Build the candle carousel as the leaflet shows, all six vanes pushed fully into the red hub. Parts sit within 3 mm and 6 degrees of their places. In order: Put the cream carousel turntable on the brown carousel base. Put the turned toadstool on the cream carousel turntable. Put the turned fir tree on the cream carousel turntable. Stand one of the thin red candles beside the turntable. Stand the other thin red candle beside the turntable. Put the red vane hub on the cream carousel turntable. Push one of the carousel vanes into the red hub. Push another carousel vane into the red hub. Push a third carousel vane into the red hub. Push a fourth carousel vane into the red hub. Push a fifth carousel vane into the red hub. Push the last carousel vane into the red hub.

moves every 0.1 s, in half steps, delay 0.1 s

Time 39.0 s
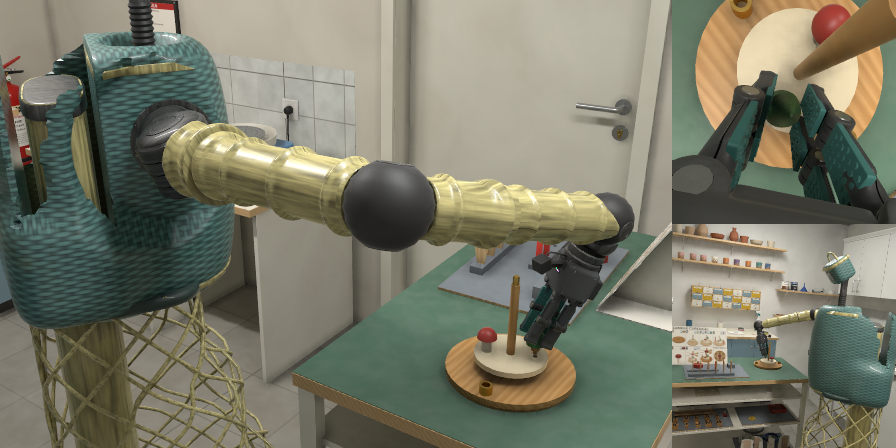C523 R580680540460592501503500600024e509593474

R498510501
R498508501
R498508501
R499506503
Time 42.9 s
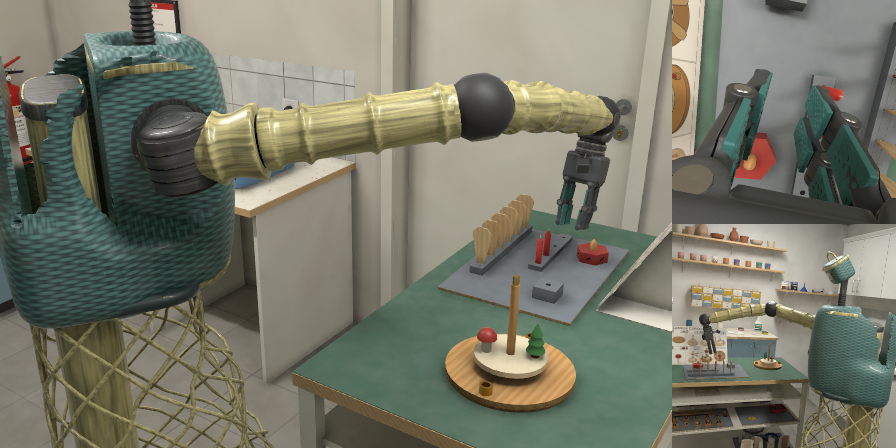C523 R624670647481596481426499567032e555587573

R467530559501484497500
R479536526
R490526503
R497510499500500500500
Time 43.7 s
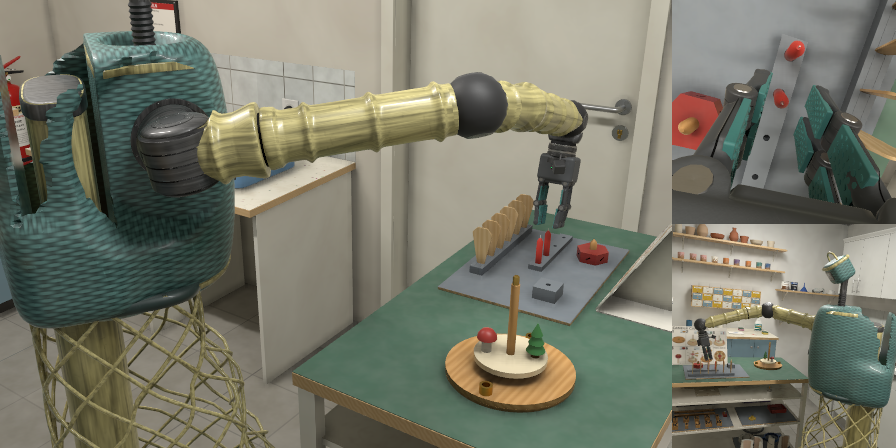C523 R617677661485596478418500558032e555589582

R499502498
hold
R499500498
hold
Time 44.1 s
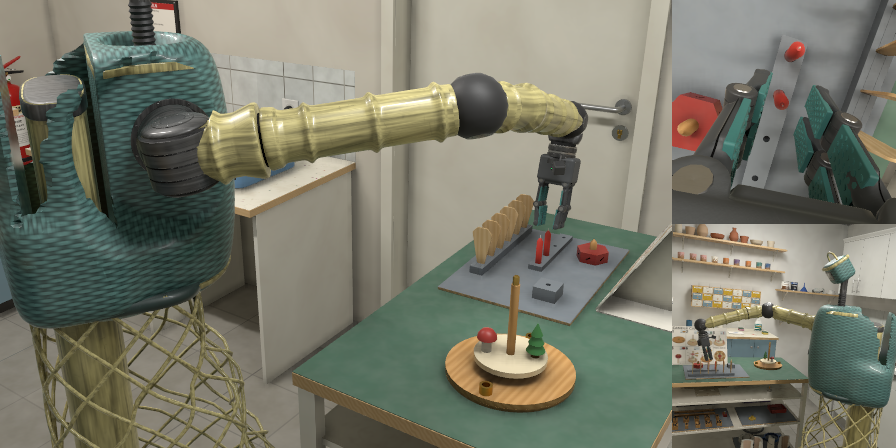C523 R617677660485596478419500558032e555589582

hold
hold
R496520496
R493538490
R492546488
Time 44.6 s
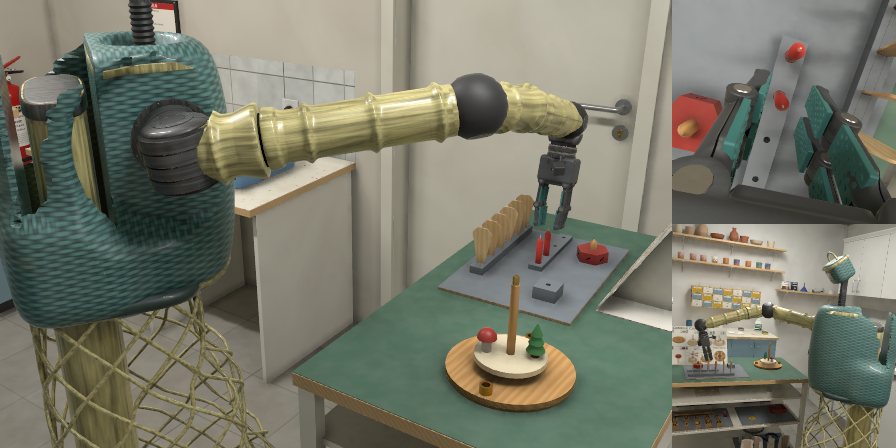C523 R617679660485596478419500558032e555590581

R496540491502500499500
R495532494
R493522495500500500475
R496514497
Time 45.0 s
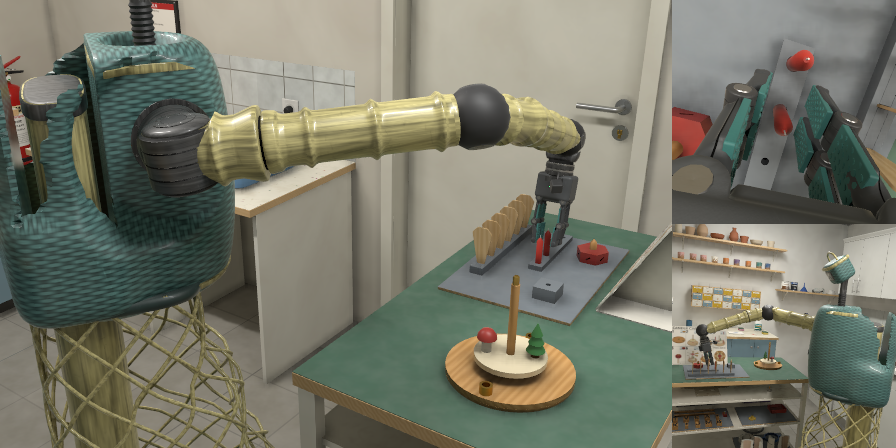C523 R616687658485597479419500558032e555594579

hold
R500502500
hold
hold
hold
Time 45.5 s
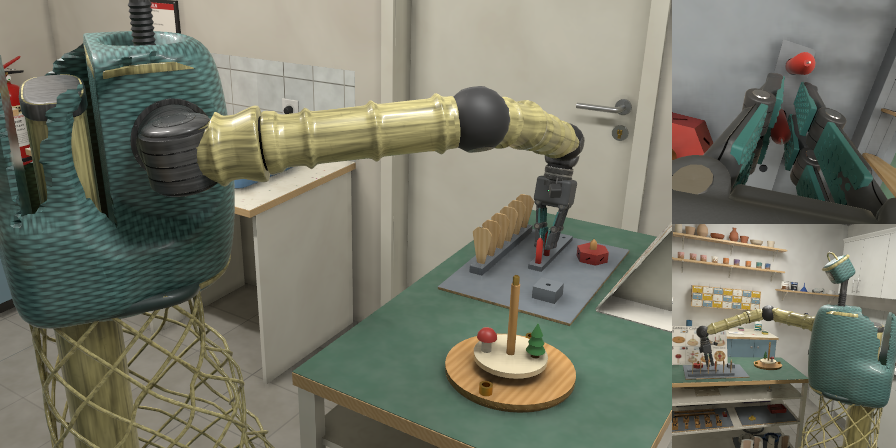C523 R616689657485597479419500558013e555595579

hold
R497472499500498500500
R491442495500496500500
R480424487503490501500
R465422479504482500500
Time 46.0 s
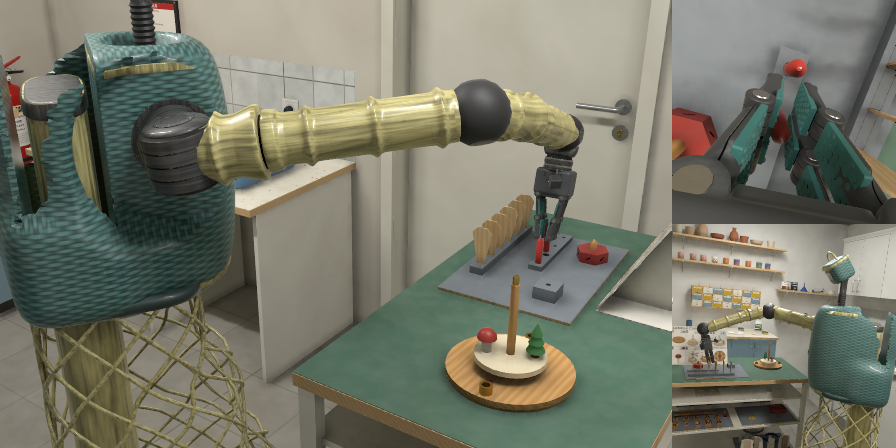C523 R614682656486597479417500556013e555591577

R446416468507472501500e489448419
R430408457507464501500
R421410443507458501500
R419416435507456501500
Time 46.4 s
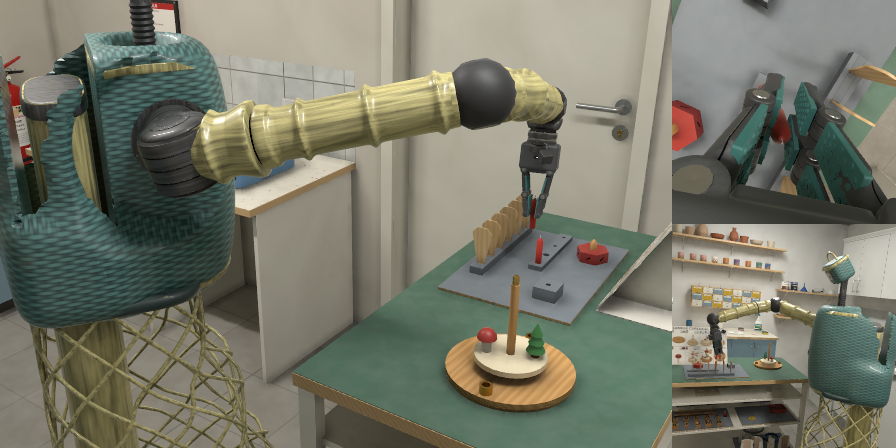C523 R602664649492598481407499536013e553579560

R419428426506454504500
R421438416505452502500
R425452403504452500500
R428462395503452501500
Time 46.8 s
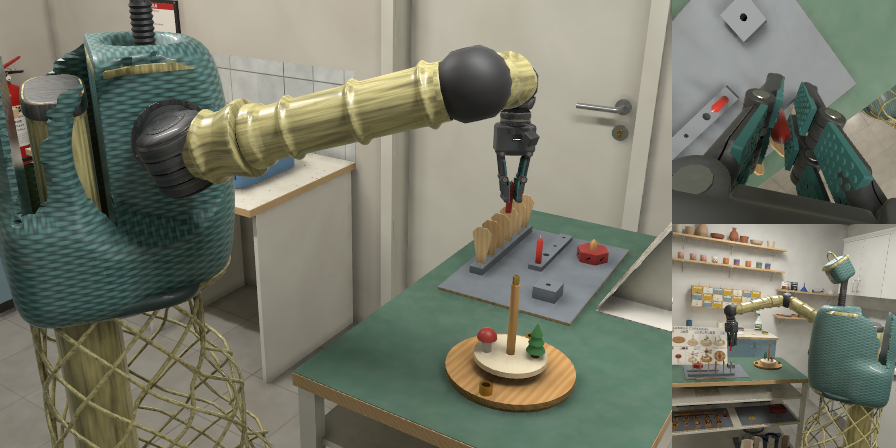C523 R586649632499599484400499502013e545569535

R433476388501452502500e441512371
R441486384500454500500
R444494383502456499500
R445498380502456499500
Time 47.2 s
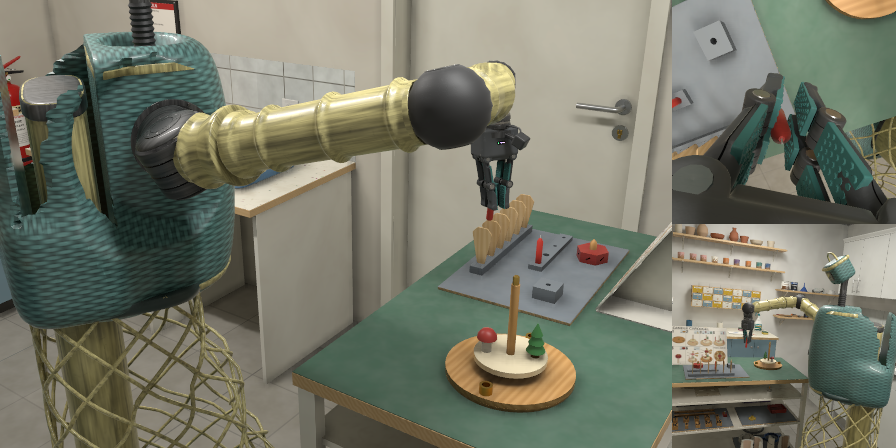C523 R572645608505599487405501468013e532570507

R444500378499456498500
R447502379496456497500
R452506381496456497500
R458514383496456497500
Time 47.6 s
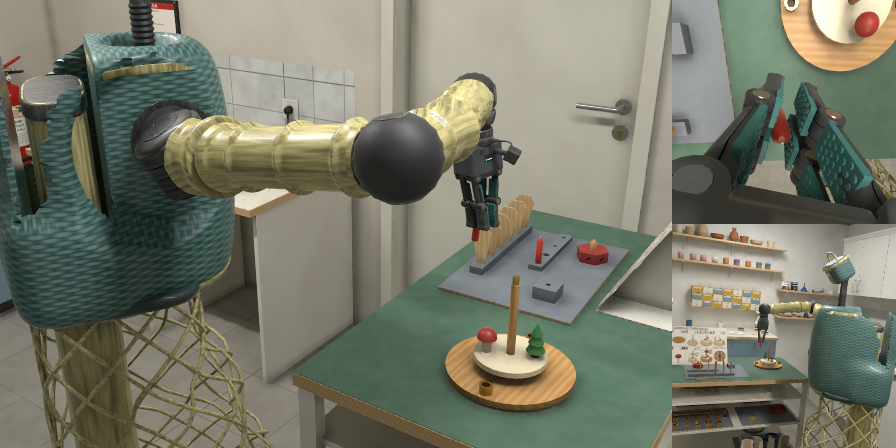C523 R561645582511599490421503439013e512579480

R464524382496456496500
R470532381496456496500
R482542382494454496500
R492554384493454495500
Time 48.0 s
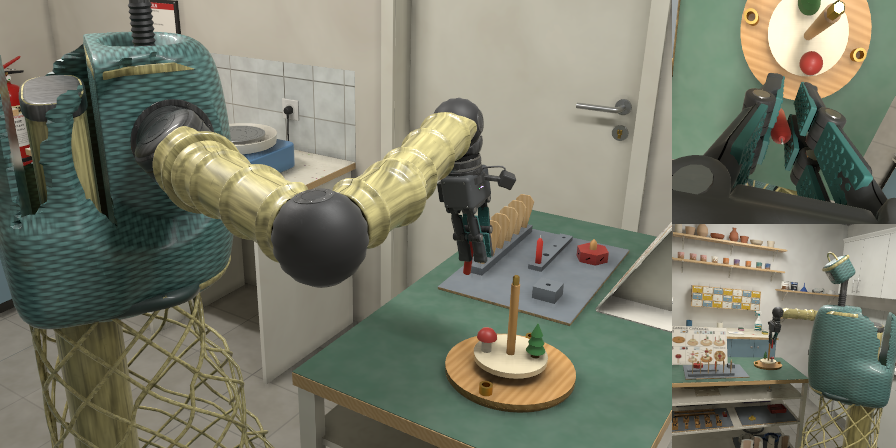C523 R554649560517598493442504419013e487597459

R503566389492456493500e384580455
R510576395492456493500e393568468
R514580406493462495500
R513582422495468494500
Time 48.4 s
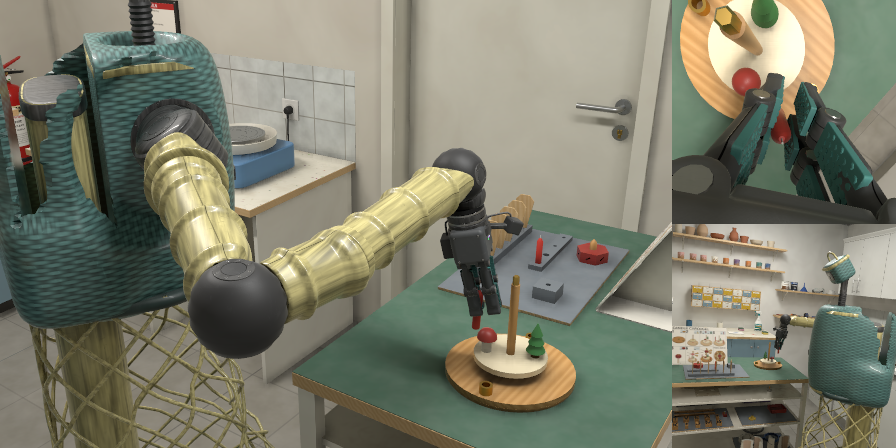C523 R555665534523597496475501403013e463615449

R508572449496478496500
R505556473496490497500
R502532490
R500512500499498498500
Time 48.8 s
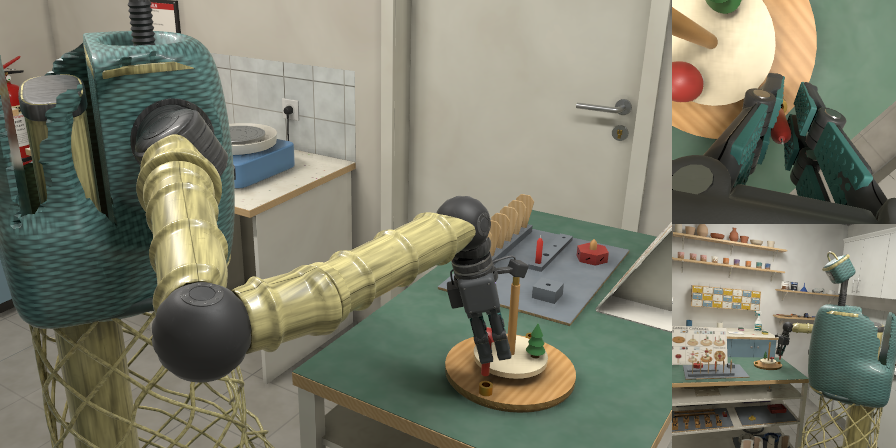C523 R557679524526597497488500401013e452621447

hold
hold
hold
R500500500
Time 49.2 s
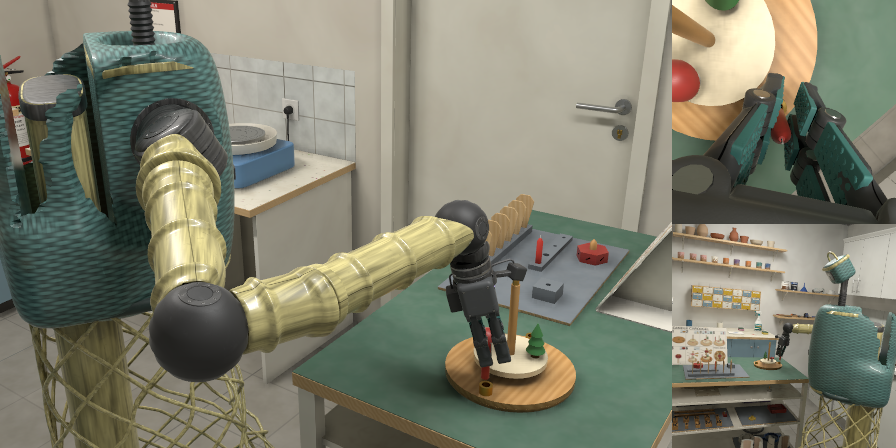C523 R557679524527596496489499401013e451621447

hold
R499498503
hold
hold
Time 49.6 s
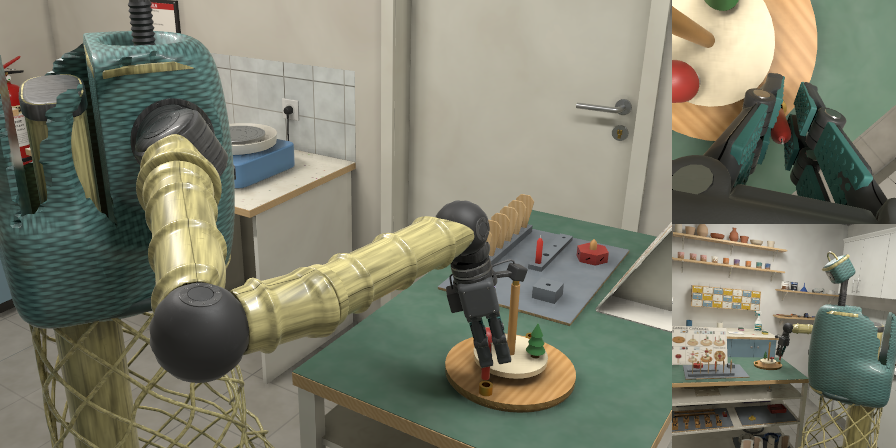C523 R557679524527596497489500401013e451621447

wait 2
R501502502
R503508501
R503510501
R503510501
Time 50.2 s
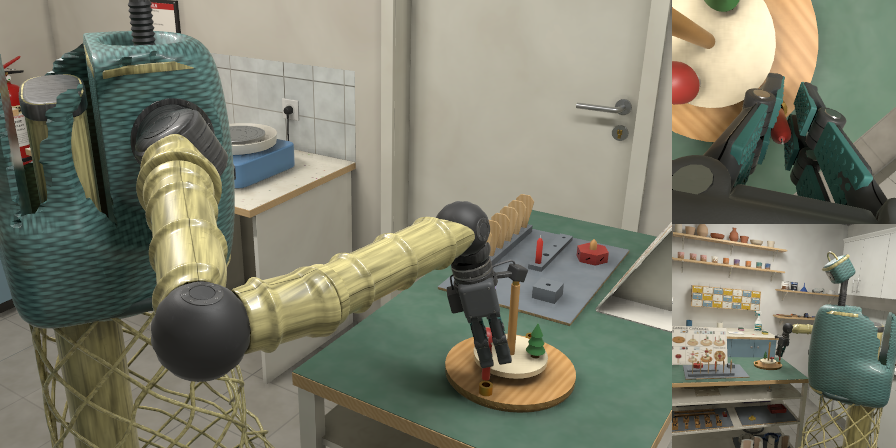C523 R557680524527596497489499401013e452621447

R500510500502500499500
R498510501
R498510501
R501510502
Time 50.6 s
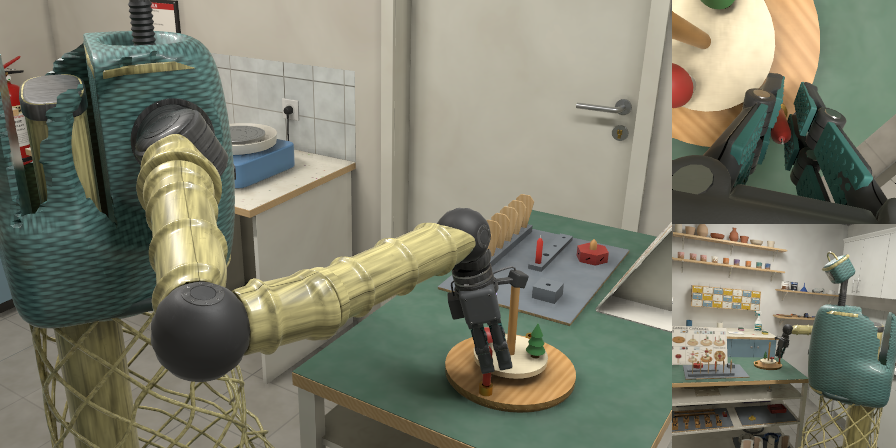C523 R557683524527596497489500401013e452621447

R501510502
R500510500
R498512501
R499512503
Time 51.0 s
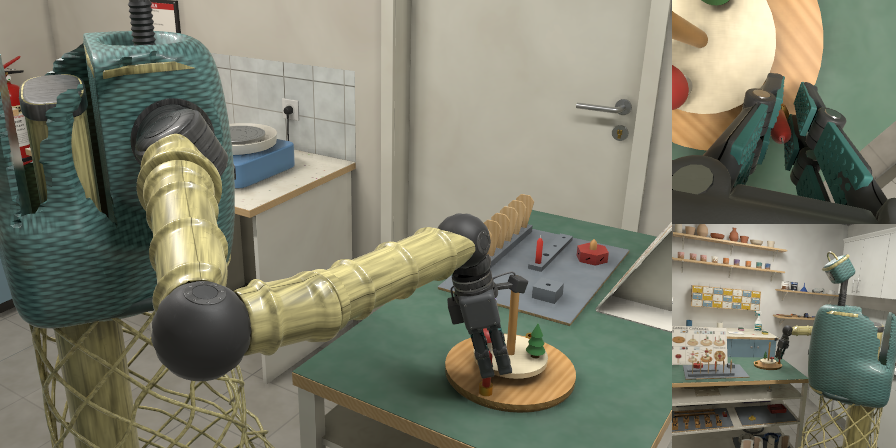C523 R557685524527596497489500401013e452620447

hold
R500502500
hold
hold
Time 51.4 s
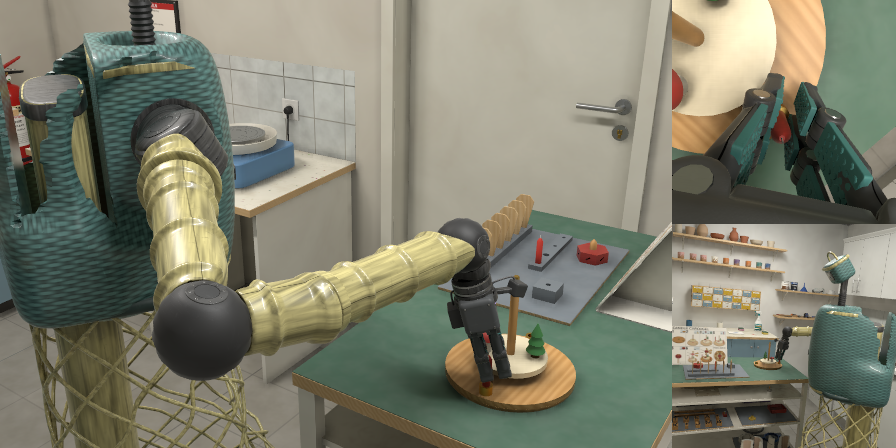C523 R557687524527596497489500401013e452620447

R499500503500500500515
hold
hold
hold
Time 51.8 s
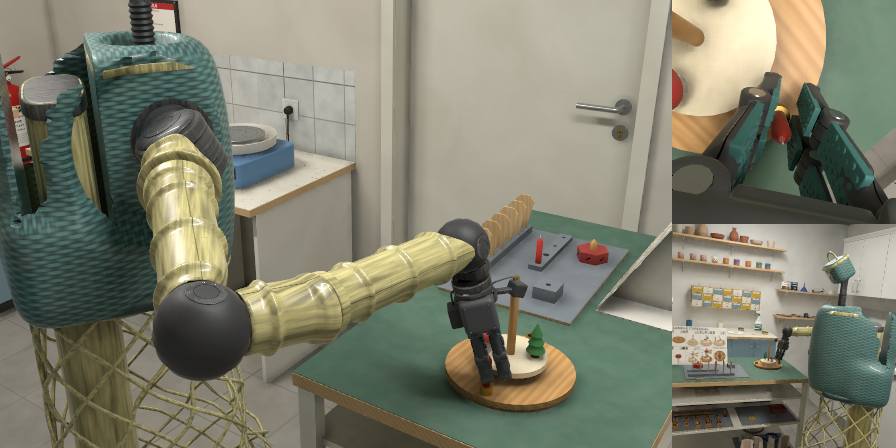C523 R557687524527596497489501401026e452620447

hold
R494476505500502500500
R485446514500504500504
R477424538501512502500
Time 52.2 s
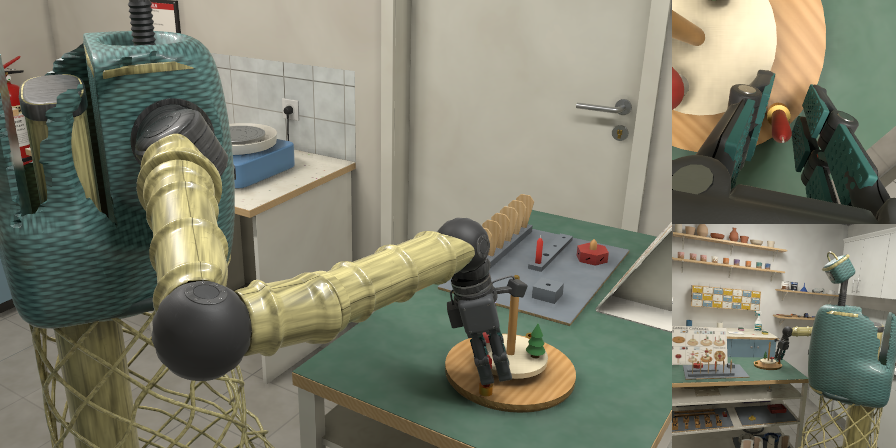C523 R557685524527596497488501401028e452621447

R472420565502520504500
R475430595501528506500
R482444616503534505500
R492456624503538505500
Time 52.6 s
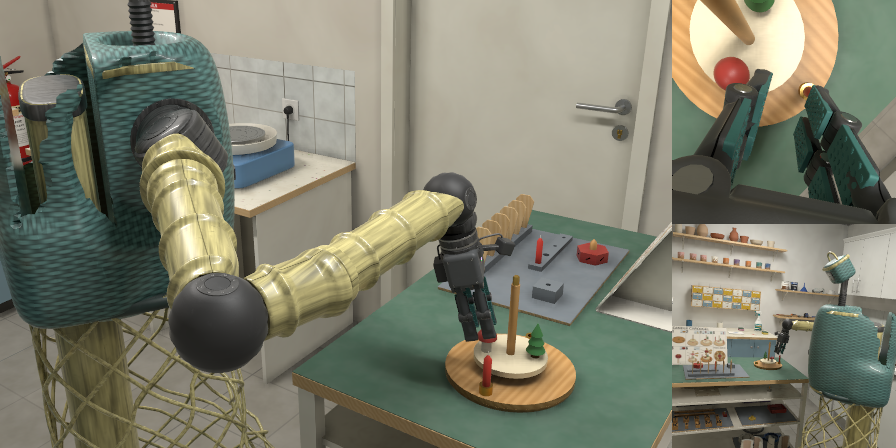C523 R552670537524597495475501403032e460616448

R502466622503538505500
R514474618503536505500
R524480615503536505500e637418584
R530486615502534504500e628424591
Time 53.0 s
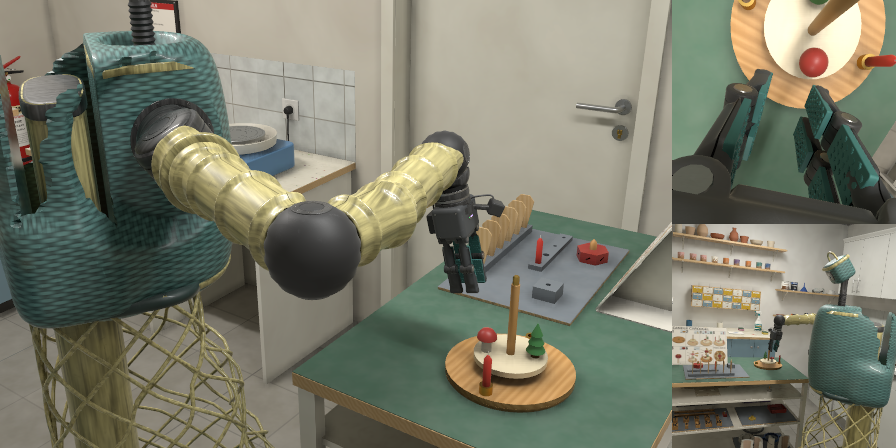C523 R552662562520598490450502414032e489598460

R536492614502534504500e621434601
R543494615501536502500e615438611
R548498619501536502500e608446619
R551498622501536502500e601456627
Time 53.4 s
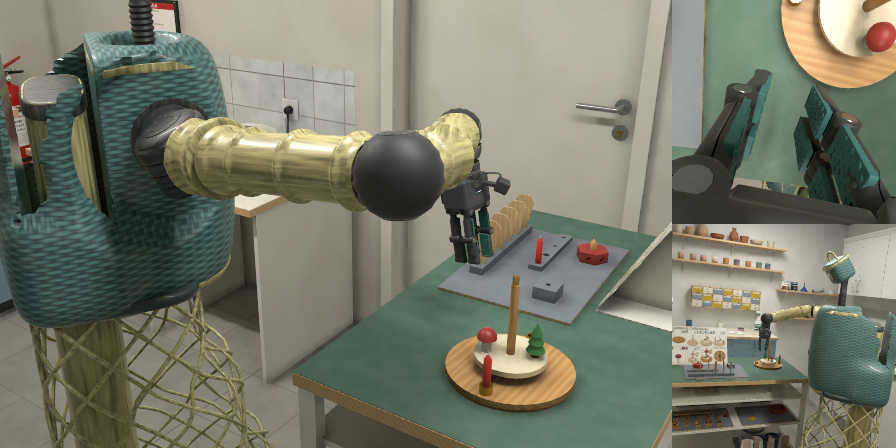C523 R560660586514598486429500430032e515583481

R554498623500538500500e591466629
R558500621500538500500
R561504619500538500500
R567508614499538498500
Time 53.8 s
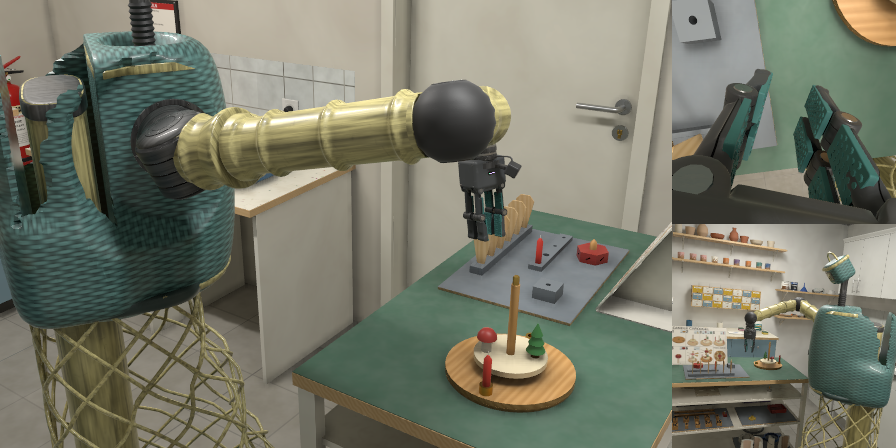C523 R571660612508598482412499452032e535575510

R576514608496538497500
R582518602496540497500e550510632
R593524593496540497500e542522626
R599532578496538497500e534534615
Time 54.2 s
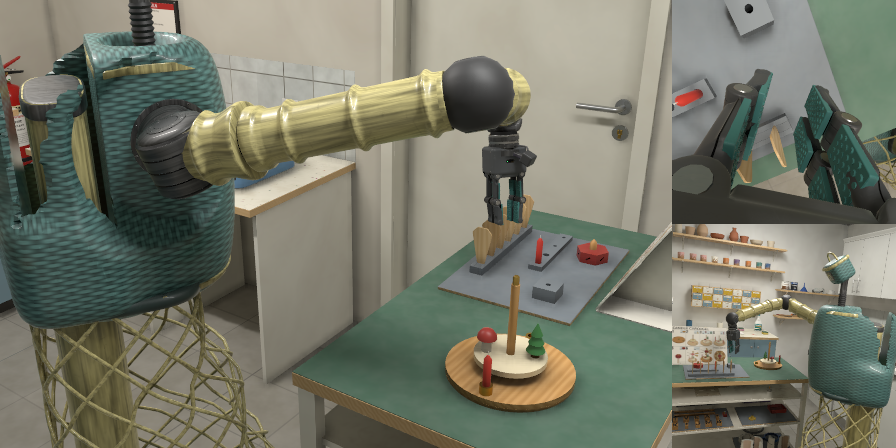C523 R587663635503597478402498480032e547574539

R595542562496534496500
R583550546496528496500
R556550523498518496500
R529544504500508496500
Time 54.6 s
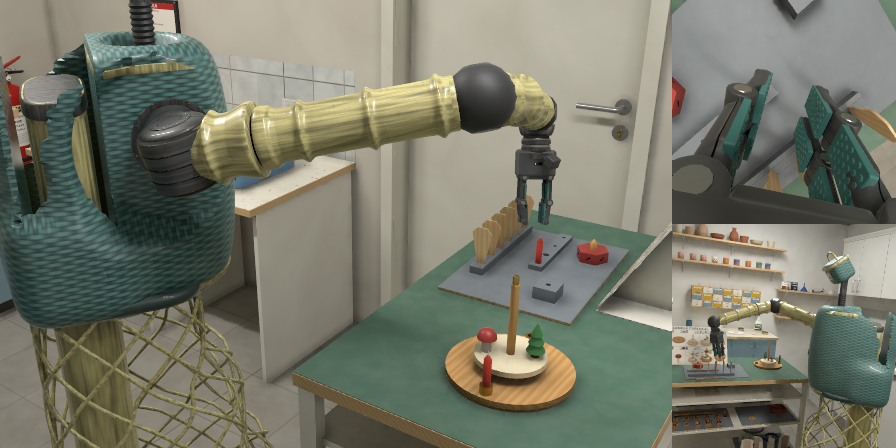C523 R606671649497596474400498505032e553582563

R509526496
R502508495501500497500
hold
R500500500
